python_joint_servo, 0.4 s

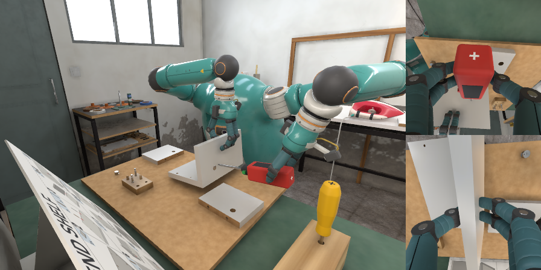R joints 134 11 -69 77 104 -100 6, 366 174 141, 1 -7 -100, -1 100 -7, 12, tips 0 -15 144, 12 14 144, -12 14 144. L joints 97 113 -67 106 -49 82 17, 415 380 129, 0 -41 -91, 100 0 0, 35, tips 0 26 144, 12 -27 146, -12 -27 146. Torso joints 390. Base. Camera 874 567 391, -70 -64 -32, -67 74 -3
right.servo_j([2.339, 0.195, -1.205, 1.348, 1.812, -1.753, 0.113])
right.gripper.move(0.012)
right.move_thumb(0.000, -0.015, 0.144)
right.move_index(0.012, 0.014, 0.144)
right.move_middle(-0.012, 0.014, 0.144)
left.servo_j([1.701, 1.969, -1.178, 1.847, -0.861, 1.440, 0.303])
left.gripper.move(0.035)
left.move_thumb(0.000, 0.026, 0.144)
left.move_index(0.012, -0.027, 0.146)
left.move_middle(-0.012, -0.027, 0.146)
torso.move(0.390)
base.move(0.000, 0.000, 0.000)

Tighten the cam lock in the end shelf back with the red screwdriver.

right.servo_j([2.367, 0.241, -1.200, 1.312, 1.861, -1.794, 0.337])
right.gripper.move(0.000)
right.move_thumb(0.000, 0.014, 0.128)
right.move_index(0.012, -0.005, 0.136)
right.move_middle(-0.012, -0.005, 0.137)
left.servo_j([1.683, 1.988, -1.167, 1.706, -0.841, 1.540, 0.180])
left.gripper.move(0.021)
left.move_thumb(0.000, -0.005, 0.130)
left.move_index(0.012, -0.001, 0.137)
left.move_middle(-0.012, -0.001, 0.137)
torso.move(0.391)
